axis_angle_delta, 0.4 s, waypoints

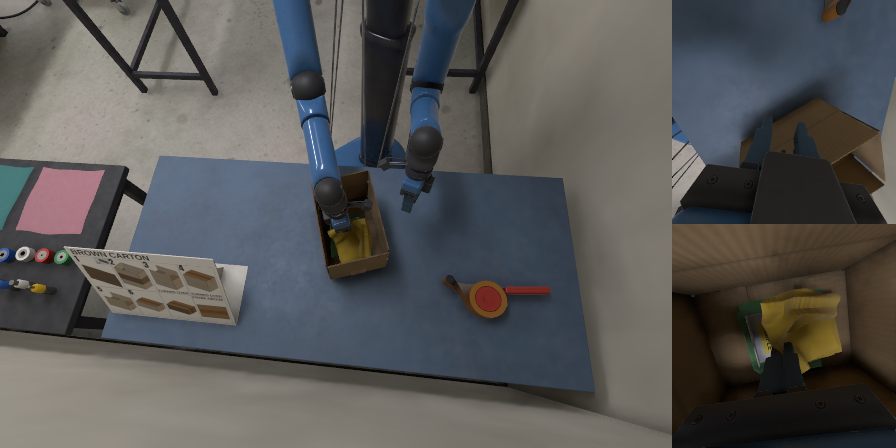R 499 159 89, -1 18 -98, 77 63 11, 3. L 379 308 186, 27 8 -96, 96 1 27, 31. Base. Camera 792 347 1067, -28 -21 -94, -47 88 -6

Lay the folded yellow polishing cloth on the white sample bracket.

right position: -1.6 -1.3 -1.6; rotation: -0.62 0.78 0.00 3.0; gripper: 0.0
base: 0.0 0.0 0.0
